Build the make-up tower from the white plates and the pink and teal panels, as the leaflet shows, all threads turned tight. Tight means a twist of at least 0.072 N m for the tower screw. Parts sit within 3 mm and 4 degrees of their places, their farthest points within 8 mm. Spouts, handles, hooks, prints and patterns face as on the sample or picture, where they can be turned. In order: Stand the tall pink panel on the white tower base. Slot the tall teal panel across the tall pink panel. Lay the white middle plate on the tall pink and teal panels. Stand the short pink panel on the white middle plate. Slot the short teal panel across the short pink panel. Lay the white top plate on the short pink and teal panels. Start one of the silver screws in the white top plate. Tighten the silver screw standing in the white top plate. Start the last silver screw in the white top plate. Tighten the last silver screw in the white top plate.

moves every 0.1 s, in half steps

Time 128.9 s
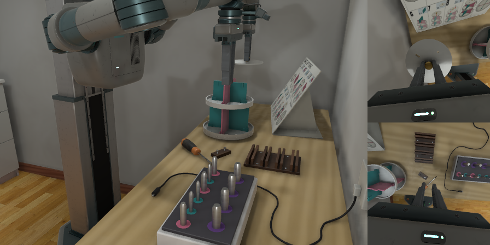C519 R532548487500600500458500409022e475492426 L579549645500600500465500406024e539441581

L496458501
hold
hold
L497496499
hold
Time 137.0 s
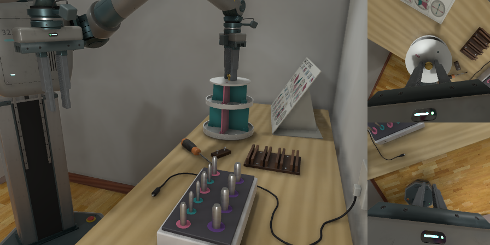C519 R428548422500600500426500433022e352492387 L545557554500600500535500406038e485463500

hold
hold
hold
hold
hold
L497480499
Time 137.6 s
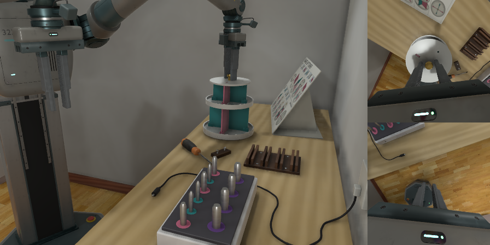C519 R429547422500600500426500433022e352492387 L545557554500600500535500406039e485463500

L497460499
L496432491499502498500e478468500
L492416478500506500482e466460494
L486428445500514500500
L478454412500522500500
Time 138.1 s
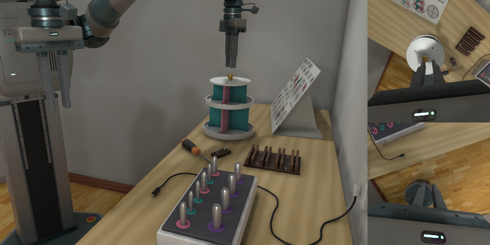C519 R428547422500600500426500433022e352492387 L544544549500600500531500405021e480456499

L474486386500528500500
L472508376500532500500e437512434
L472524376500532500500e440520437
L473534378500530500500e447524443
L473548384500528500500
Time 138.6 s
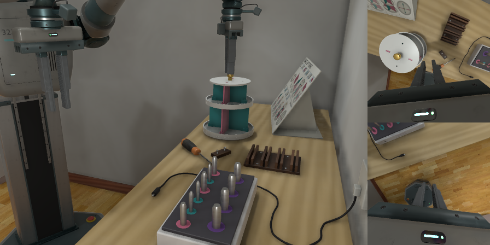C519 R428548422500600500426500433022e352492387 L539547522500600501508501400021e466458486

L476562391498528501500
L480576407498524501500
L484586423498520501500
L487592443500514500500e495554470
L489598459499512498500
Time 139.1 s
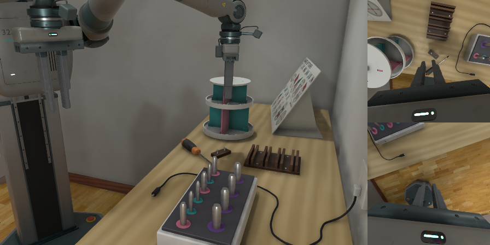C519 R428548422500600500426500433022e352492387 L535565504500600501492501400021e460469476

L492602473
L494606483
L497608493498502501500
L499608498e528564494
L498608501
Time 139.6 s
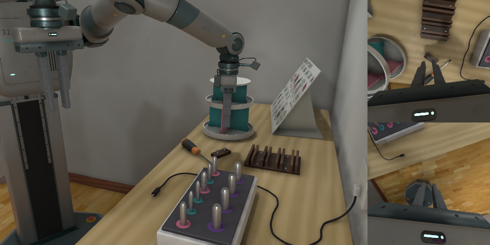C519 R428548422500600500426500433022e352492387 L535586501500600500489500401021e464482473

L499602503
L499586503
L499564503
L498536501
hold
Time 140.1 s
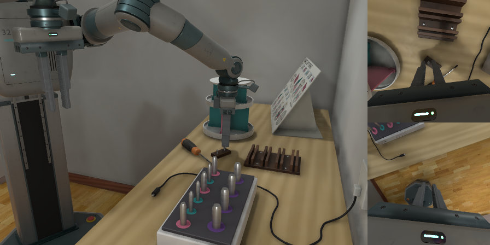C519 R428548422500600500426500433022e352492387 L535604501499600500489500401021e468493472

hold
hold
L499502503
L499508503
L499512503
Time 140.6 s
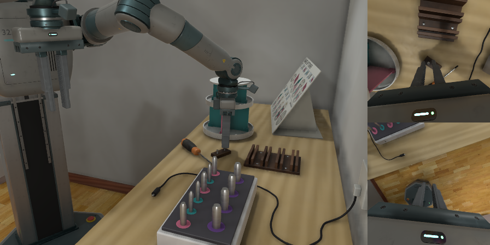C519 R428548422500600500426500433022e352492387 L535605501500600500489500401021e468493472

L498514501
L496512501
L496508501
hold
L498500501
L498500501500500500478
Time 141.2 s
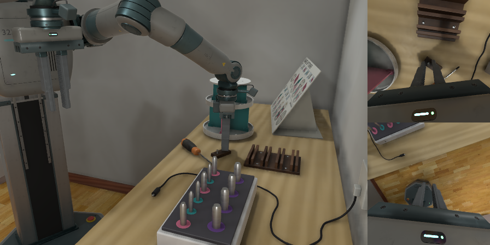C519 R428548422500600500426500433022e352492387 L534608501500600500489500401021e468495472

hold
hold
hold
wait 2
L499482503
L499462503
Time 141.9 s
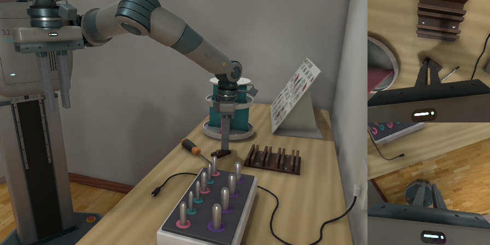C519 R428548422500600500426500433022e352492387 L534607501500600500489500401007e468495472

L499432503e487458500
L498412501e484446502
L498396501e480438503
L496392501e475438503
L496392506500498500500e476442505
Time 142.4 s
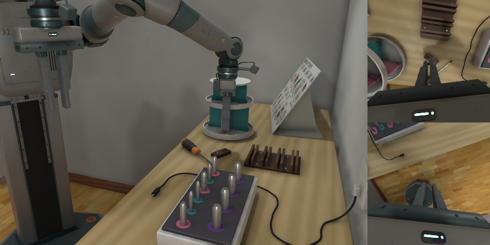C519 R428547422500600500426500433022e352492387 L534587501500600500489500401007e464483473

L495392508e477444507
L492394514500496500500e476442509
L488392519500494500500e476442511
L480392533500490500500e475440514
L472396551501486502500e476442515
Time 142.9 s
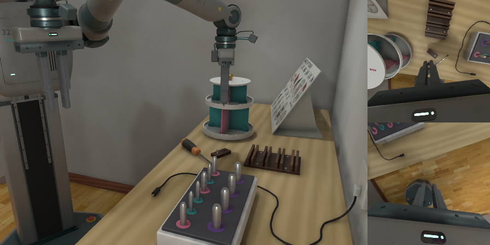C519 R428548422500600500426500433022e352492387 L533566504501600500493500400007e458469475

L464412574501478502500e481446518
L458430593501474502500e491452521
L461444607501468502500e504458526
L471448616501466502500e518464532
L485450619501466502500e534468540
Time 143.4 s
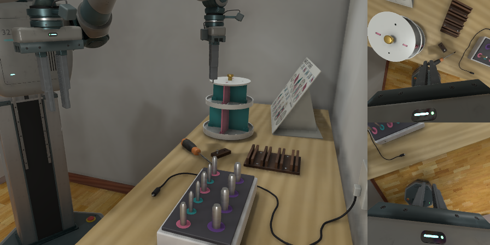C519 R428548422500600500426500433022e352492387 L525549526500600499516499401007e457457481

L500450618500466500500e544470548
L515450618502466499500e555474554
L527454616502466499500e562482558
L536466613502468499500e570492561
L541488602500470500500e576504559
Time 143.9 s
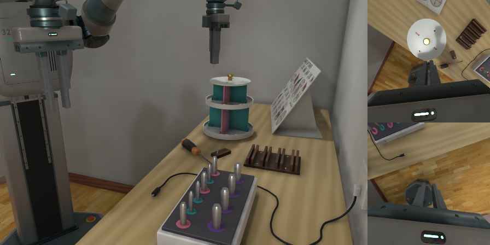C519 R428547422500600500426500433022e352492387 L528541548500600500538500407007e468451493

L533528577500478500500e569522542
L523562549502486499500e557536521
L508574522502494499500
L501560508
L496534501
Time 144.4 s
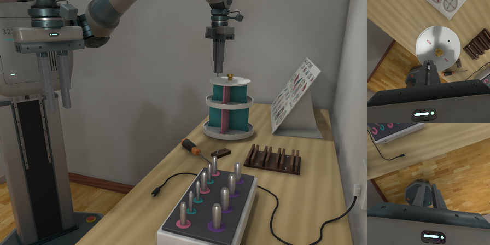C519 R429548422500600500426500433022e352492387 L533552559500600500547500412007e480456499

hold
hold
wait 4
L498498501
L499498503
L501500502
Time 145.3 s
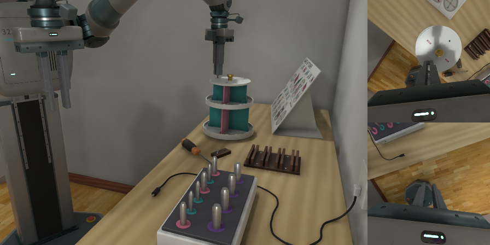C519 R428548422500600500426500433022e352492387 L533553559500600500547500412007e480457499

L499502503
L498504501
L496506501
L497508499
L498510501
